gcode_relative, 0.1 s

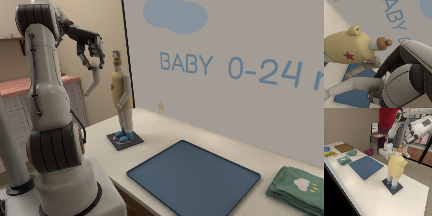R 316 453 447, -8 -55 -83, 100 -7 -4, 14, tips 22 42 176, 22 90 178, 10 64 90, -15 61 79, -31 59 72. Base. Camera 40 -557 618, 49 79 -37, 84 -55 -6

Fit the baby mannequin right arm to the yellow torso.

G91 G1 X8.1 Y21.9 Z0.8 A0.6 B-0.3 C3.8 S0.2
